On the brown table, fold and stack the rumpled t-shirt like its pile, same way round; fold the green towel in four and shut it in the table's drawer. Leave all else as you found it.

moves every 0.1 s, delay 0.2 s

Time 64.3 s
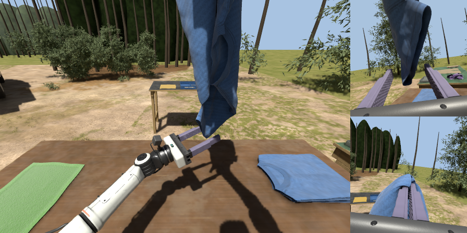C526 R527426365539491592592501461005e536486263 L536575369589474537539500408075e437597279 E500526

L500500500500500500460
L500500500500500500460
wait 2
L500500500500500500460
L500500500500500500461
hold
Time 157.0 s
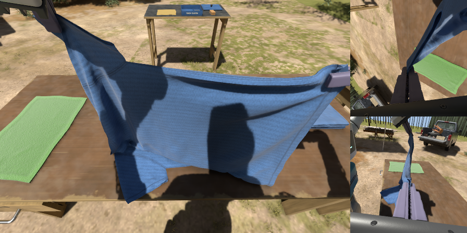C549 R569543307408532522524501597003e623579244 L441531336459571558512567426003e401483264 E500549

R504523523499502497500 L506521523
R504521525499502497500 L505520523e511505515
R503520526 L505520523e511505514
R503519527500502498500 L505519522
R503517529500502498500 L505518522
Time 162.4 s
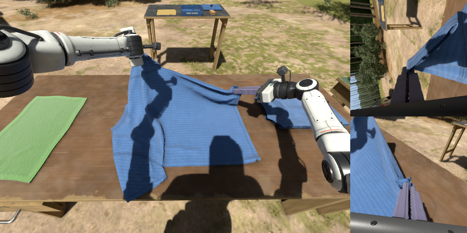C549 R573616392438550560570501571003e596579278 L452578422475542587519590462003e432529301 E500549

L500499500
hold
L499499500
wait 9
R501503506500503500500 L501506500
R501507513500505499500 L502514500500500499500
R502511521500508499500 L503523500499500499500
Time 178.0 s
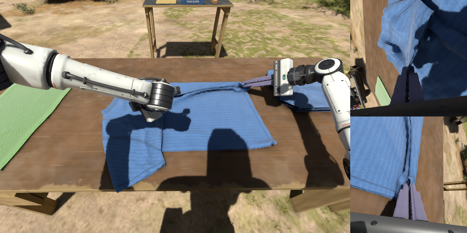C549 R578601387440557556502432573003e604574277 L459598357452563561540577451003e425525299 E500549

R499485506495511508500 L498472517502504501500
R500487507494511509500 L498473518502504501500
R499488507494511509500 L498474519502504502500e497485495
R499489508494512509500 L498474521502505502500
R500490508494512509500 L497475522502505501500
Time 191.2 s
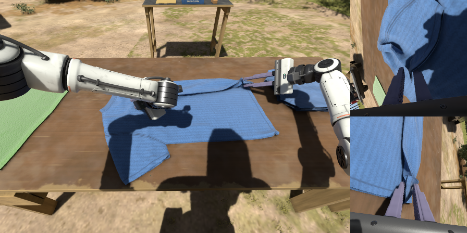C549 R582604392441557557495427568020e600571282 L460605358448564556544577453020e430531300 E500549

R513491488499500500500 L511490488
R515489485 L514487485500501500500
R516487484 L514485484
R516488485 L513486485
R513490488 L511490487
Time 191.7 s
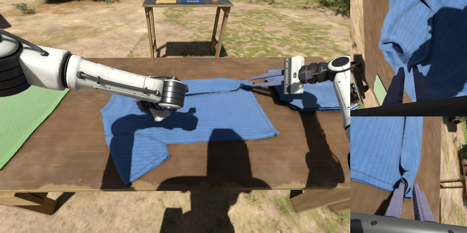C549 R589599386441558557495427569020e606572277 L466599352449564557543577453020e432528300 E500549

R509493491 L508492491
R504497495 L504496496
hold
L500500500
hold
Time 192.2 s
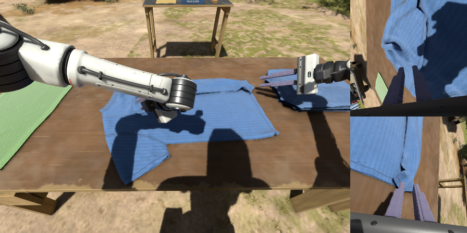C549 R593595381441558557495428569020e609572273 L469596348448564557543577453020e434527300 E500549

hold
R500499500 Le502497500
R500495500e502493500 L500496500
R500489500e502486500 L500489500e500487500
R500482500e501481500 L500482500e500481500
R500477500e501477501 L500477500e499477500
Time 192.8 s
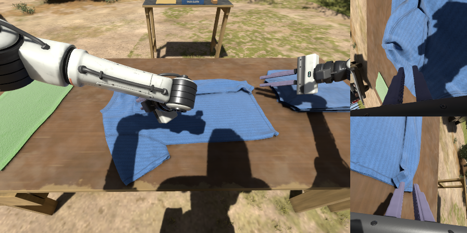C549 R593596382441558556495428569020e610571273 L469596348448564557543577453020e434526300 E500549

R500473500e501476501 L500473500e499475499
R500474500e500477501 L500474500e499476499
R500477500e500478501 L500477500e499478500
R500479500e500478501 L500479500e499479500
R500479500e500478500 L500479500e500478500
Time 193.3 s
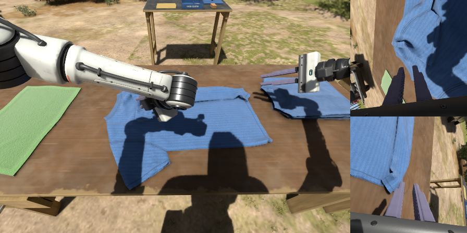C549 R593594382441558556495428569020e610572274 L469594348449564557543577453020e434526300 E500549

R500479500e500478500 L500479500e500478500
R500478500e500478500 L500478500e500478500
R500480500e500479500 L500480500e500479500
R500486500e499481500 L500486500e501482500
R500494499 L500493500
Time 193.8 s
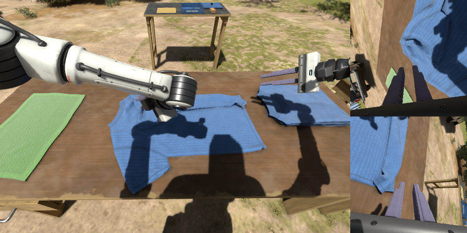C549 R593594382441558557495427569020e610572274 L469595348448564557543577453020e434526300 E500549

hold
hold
hold
hold
R499503495497501498522 L500503494497502499525
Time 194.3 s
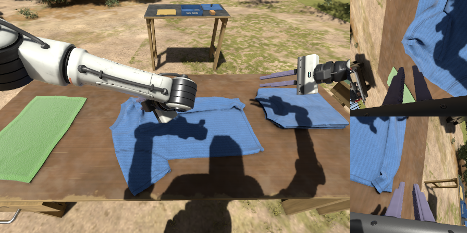C549 R593595381441558557495427569020e610571273 L469596348448564557543577453020e435526300 E500549

R498508489495502496500 L500508488494505498500
R497512482492503494500 L499512480492507497500
R497515476490503493500 L499515475489509495500
R496516474489504492500 L499516473488510495500
R496517474489504492500 L499516473488509495500
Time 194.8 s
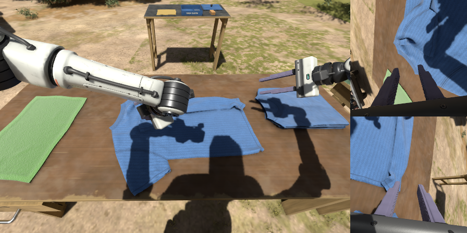C549 R592600374449569552492436577042e613574268 L469601340458573553541568439045e427526300 E500549

R496517474489504492500 L499516472488509496500
R496516474488504492500 L499516472488510496500e478501494
R496516473488503492500 L500516472487510495500
R496516473489503491500 L499516473487509495500
R496516473489504491500 L499516472488509495500
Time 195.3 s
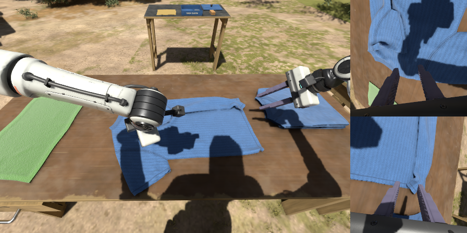C549 R590611358467587537490458590042e617575262 L469611323475589539532546417045e415528296 E500549

R497515474489504492500 L499515471488510495500
R497515473488504492500 L499515471488510496500
R496515473488504492500 L499515472488509496500
R496514474489504492500 L498515472488509495500
R496514473489504492500 L498515471488510495500e483507490
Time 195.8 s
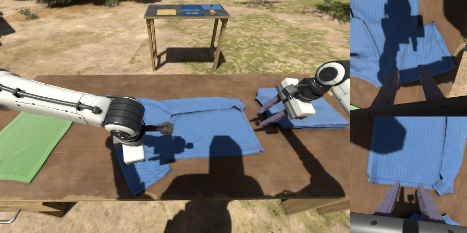C549 R588619343484597520493479597042e618575260 L468619307489597522518523404045e404533292 E500549

R496515472488504492500 L498515471488510496500e485507492
R496514474489503492500e497501503 L499514471488509496500e488507492
R497511479491503494500e499498504 L499511477490507496500
R499507485493502495500e501496503 L499507484493505497500
R499503492e501496502 L500504491496503499500
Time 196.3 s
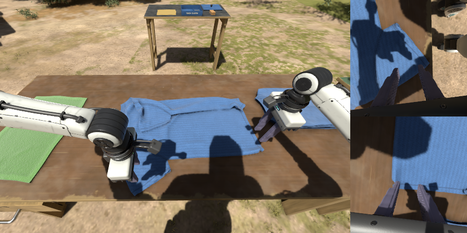C549 R586626330499600502498498600042e617576261 L467626293500600502503502400045e396537287 E500549

Re501498500
L500500500
hold
R500502500 L500502500
R501512501500501500500 L500512500
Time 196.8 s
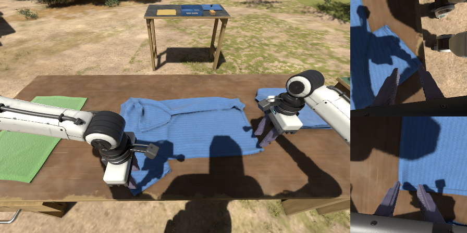C549 R586627328500600500498500600042e617575262 L467627291500600500501500400045e396538287 E500549

R502524502 L501523499
R502529502 L502527499
R502527502 L502526498
R501517501 L501516499
hold
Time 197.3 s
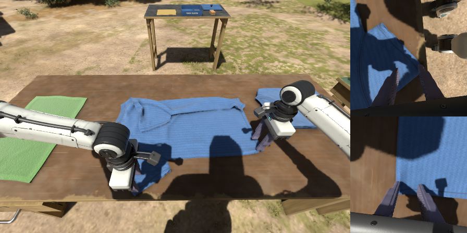C549 R586638329500600499499501600042e615578260 L468638290500600500501500400045e398545288 E500549

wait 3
L500500500
R500501500 L500501500
R500503500 L500502500
R500503500 L500503500
R500503500 L500503500
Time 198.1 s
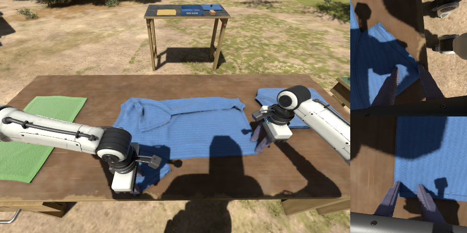C549 R587640329500600500499500600042e615579260 L468640290500600500501500400045e398546288 E500549

L500503500
R500502499 L500503500
hold
R500502500 L500502500
L500503500
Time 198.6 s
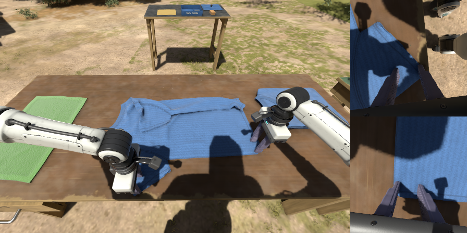C549 R587641329500600500499500600042e615579260 L468641290500600500501500400045e398547288 E500549

hold
R500502500
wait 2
R500502500500500500490 L500502500500500500490
R500502500500500500490 L500502500500500500490
R500503500500500500490 L500502500500500500490
L500502500500500500490
R500503500500500501490 L500503500500500500490
R500503500500500501490 L500503500500500500490
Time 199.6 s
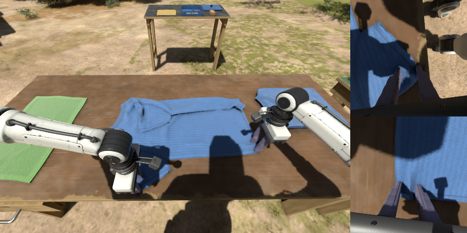C549 R587642329500600500499500600032e615579260 L468642291500600500501500400035e398547288 E500549

R500503500500500500490 L500502500500500500490
L500502500500500500490
R499502500500500500490 L500503500500500500490
R499503500500500500490 L500503500500500500490
R500503500500500500490
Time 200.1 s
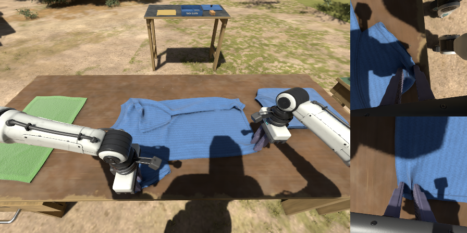C549 R587641329500600500499500600022e615579260 L468642291500600500501500400025e398547288 E500549

R500503500500500501494 L500502500
R500503501500500501494 L499502500500500500492
L499503500500500500492
R500503500500500500495 L500503500500500500492
hold
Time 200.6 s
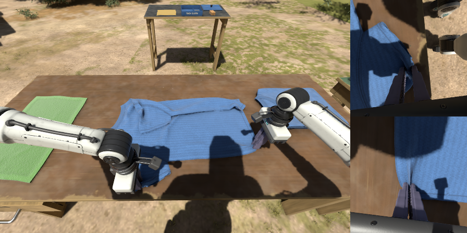C549 R587642329500600500499500600004e615579260 L468642291501600500501500400016e398547288 E500549

L499502500500500500495
hold
L500503500
hold
hold
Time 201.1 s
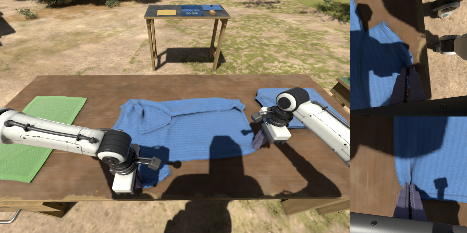C549 R587641329500600500499500600002e615579260 L468642291501600501501501400003e398547288 E500549

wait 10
R500504500
hold
hold
R500501501 L500497501
R500497502 L500490503
R500492503 L500481505499500501500
R500487503 L500476505
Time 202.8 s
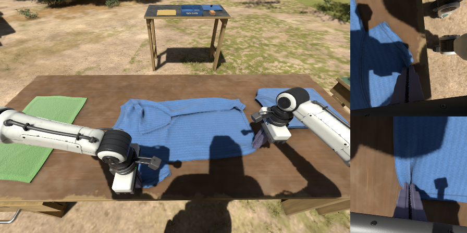C549 R587641329500600500499500600002e615579260 L468640291501600501501501400003e397546287 E500549

R500488502 L500479505
R500492502 L500486504
R500496501 L500493502
hold
hold
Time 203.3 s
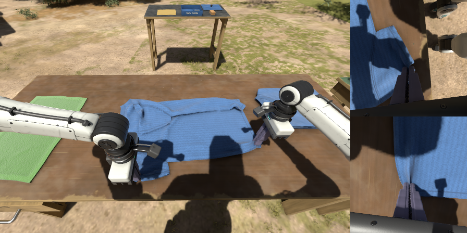C549 R586636330500600500499500600002e615578262 L468630293500600500501500400003e397541288 E500549

hold
hold
hold
L501501500
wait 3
R500498502 L500493504501500500500
R500495504 L500485509
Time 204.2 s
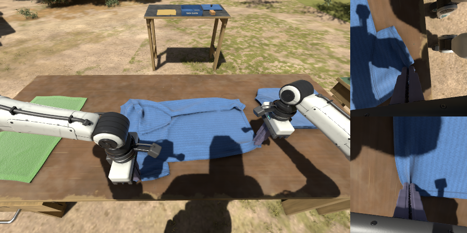C549 R586636331500600500499500600002e615578262 L468630293500600500501500400003e397541288 E500549

R500493506 L500478515502500500500
R500491507500499499500 L500474520503500500500
R500491508 L500472523504500500500
R500492510 L500473525504500500500e499483499
R499493511 L500476527504500500500e501485500
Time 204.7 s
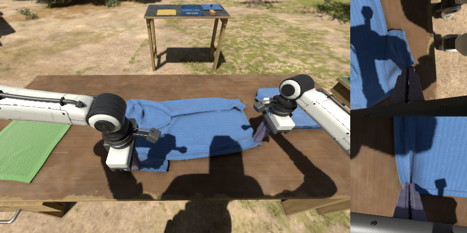C549 R586631334500600500498500600002e614576265 L468617303500600505502505400003e396534287 E500549

R500493511 L500478529504500500500e503489501
R500493511501500500500 L500480531504500500500e505489502
R500495511 L500482532505500500500
R500495512 L500483532505500500500
R499495512 L500484534504500500500
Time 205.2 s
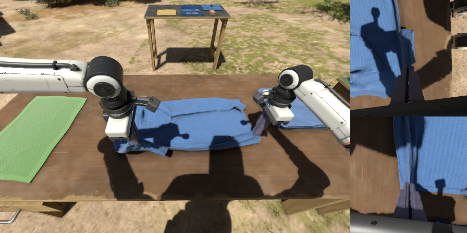C549 R586628340500600500498500600002e611574270 L468606318500599512502512401003e398528288 E500549

R499496512 L500486535504500500500
R500497513 L500489535505500500500
R500498513 L500493536505500500500
R500499513501500500500 L500497537505500500500e511498506
R500500514502500500500 L500502537506500500500
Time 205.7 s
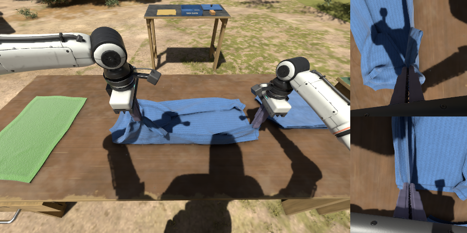C549 R586626347500600500498500600002e607572276 L468599338500598519502519402003e402526290 E500549

R500502514503500500500 L500506537507500500500
R500502514 L500511535507500500500
R500502514503500500500 L500513535507500500500
R500503514 L500515534507500500500
R500504513503500500500 L500516533507500500500
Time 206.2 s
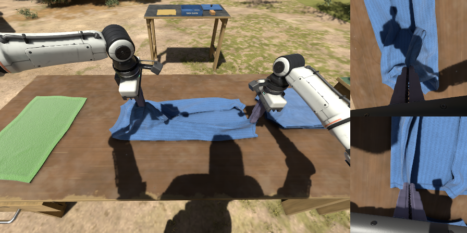C549 R586627354500600504498496600002e603571279 L468603358500596529502529404003e408529294 E500549

R499504512503500500500 L500518532507500500500e514510507
R499505511503500499500 L500520530507500500500
R500506511503500500500 L500523528506500500500
R500507511503500500500 L500525526506500500500
R500508510503500500500 L500526524506500500500
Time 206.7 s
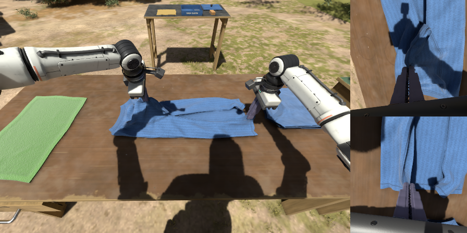C549 R586630362500600509498491600002e600570282 L468616376499591541502541409003e416536297 E500549

R500509508 L500528521505500500500
R500510507502500500500 L500530519505500500500
R500509507503500500500 L500530517505500500500
R500508505 L500525513504500500500
R500506503 L500518508503500500500e510509501
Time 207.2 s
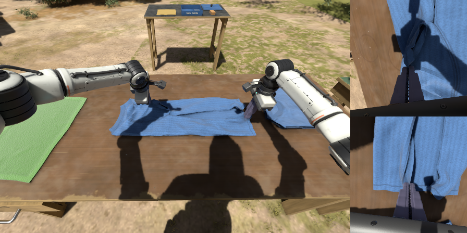C549 R586635366500599513498487599002e598571283 L468631387499588548502548412003e424547299 E500549

R500503502501500500500 L500509504
hold
L500500500
hold
hold
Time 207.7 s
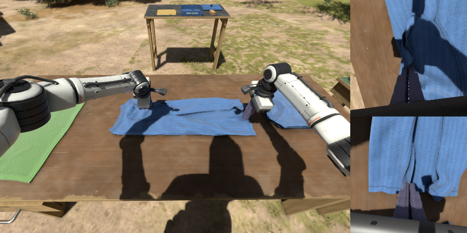C549 R586636367500599514498486599002e597572283 L468635389499587550502550413003e426550299 E500549

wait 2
R500498499 L500494498
R500495497499501500500 L500487495499500500500
R500492495 L500479491497500500500
R500491493499500500500 L501475488497500500500
R500492492498500500500 L501473485497500500500
R501491491 L501475483496500500500
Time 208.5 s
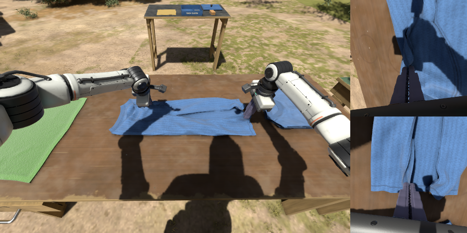C549 R586633365500599513498487599002e599572282 L468627385499588547502547412003e422545299 E500549

R500491491499500500500 L501476482496500500500
R500493490498500501500 L501477480496500500500
R500493489498500501500 L501480477495500500500e489483497
R501495487498501500500 L500484474495500500500
R500497486498501500500 L500487472495500500500
